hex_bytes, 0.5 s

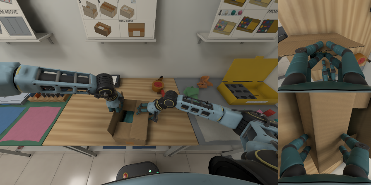R 34 553 299, -54 84 9, -83 -55 13, 81, tips 18 -48 131, 19 48 131, -19 49 131, -19 -48 131. L -121 461 295, 3 98 20, 16 -21 96, 5, tips 19 11 131, 19 -11 131, -19 -10 131, -19 11 131. Base. Head -9 49. Camera 645, 0 75 66, 100 0 0

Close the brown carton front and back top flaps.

80080080080080080047C8008008008008008008008008008008008007677FA7F1800800800F5E8017F47F3800800800800800800800800800800800800800800
